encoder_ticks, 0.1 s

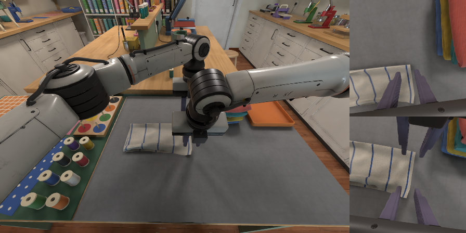R joints 100 26 -97 120 -98 85 96, 398 -58 878, 25 0 -97, 0 -100 0, 32. L joints 90 -8 -85 49 93 -98 -123, 506 -57 877, -12 1 -99, 0 -100 -1, 33. Torso joints 287. Base. Head 0 46. Camera 151 0 1258, 70 0 -72, 0 -100 0
3189,2339,947,3419,936,3010,3135,32,3076,1960,1078,2602,3104,934,647,33,287,0,0,2048,2047,2568

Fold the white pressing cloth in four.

3182,2335,940,3423,919,3005,3144,32,3069,1961,1076,2604,3099,940,648,33,287,0,0,2048,2047,2570
